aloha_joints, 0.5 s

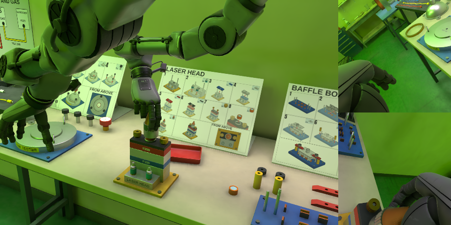R joints 30 12 51 34 -111 -139, 440 -326 193, 0 1 -100, -70 71 0, 38, tips 15 20 124, 23 74 126, 5 73 126, -12 43 56, -28 40 51. L joints 43 -19 26 147 37 -151, 630 -53 204, 0 0 -100, -100 0 0, 96, tips 15 12 123, 26 -105 124, 5 -106 125, -16 -106 122, -40 -102 103. Torso joints 791. Base. Camera 33 433 578, 39 -84 -38, -90 -43 4
[0.753, -0.332, 0.446, 2.568, 0.640, -2.627, 1.00, 0.015, 0.012, 0.123, 0.026, -0.105, 0.124, 0.005, -0.106, 0.125, -0.016, -0.106, 0.122, -0.040, -0.102, 0.103, 0.525, 0.202, 0.892, 0.593, -1.929, -2.429, 0.40, 0.015, 0.020, 0.124, 0.023, 0.074, 0.126, 0.005, 0.073, 0.126, -0.012, 0.043, 0.056, -0.028, 0.040, 0.051, 0.791, 0.000, 0.000, 0.000]

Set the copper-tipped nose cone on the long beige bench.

[0.753, -0.332, 0.445, 2.567, 0.639, -2.626, 1.00, 0.015, 0.012, 0.123, 0.026, -0.105, 0.124, 0.005, -0.106, 0.125, -0.016, -0.106, 0.122, -0.040, -0.102, 0.103, 0.130, 0.498, 1.372, 1.127, -1.637, -1.740, 0.24, 0.016, 0.039, 0.121, 0.022, 0.064, 0.124, 0.005, 0.065, 0.124, -0.012, 0.043, 0.056, -0.027, 0.040, 0.051, 0.791, 0.000, 0.000, 0.000]
